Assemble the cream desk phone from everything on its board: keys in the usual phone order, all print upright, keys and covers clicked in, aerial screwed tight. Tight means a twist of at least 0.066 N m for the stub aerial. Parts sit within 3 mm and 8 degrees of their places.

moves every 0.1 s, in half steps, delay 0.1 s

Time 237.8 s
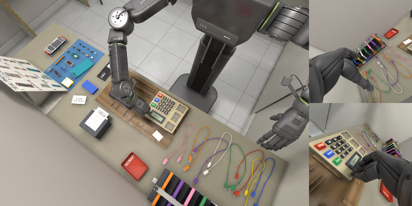C569 R480702318499600500582501443007t511529604i520549605m505549605r492536548l482535543e459631397 L586631275500600500559500581081t513510603i518411604m503410605r489410602l476412586e670607313

R503504505498596498500
R505502505497584496500e491450498
R507498507497584496500
R507498505499594496500
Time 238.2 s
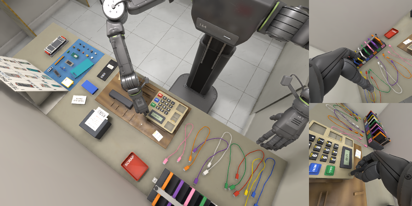C569 R480703318498600501538502407007t513530604i520551605m505549605r492536548l481535543e456620400 L586631275500600500559500581081t513510603i518411604m503410605r489410602l476412586e670607313

R505498503498608498500
R502498502496622501500
R502496500496630503500e528570478
R504496499496634503500
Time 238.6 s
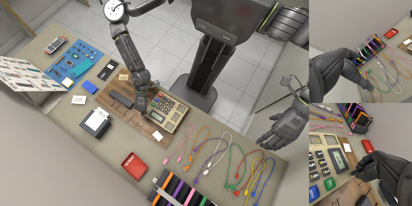C569 R481703319500600502482502402007t511530604i520550605m505550605r492536548l481535543e456629405 L585631275500600500559500581081t513510603i518411604m503410605r489410602l476412586e670607313

R504498499498636500500e543530422
R508500498500632498500t503509498i499496499r500501499e548456376
R506500499500628500500e560390345
R502496500501614504500e571374351
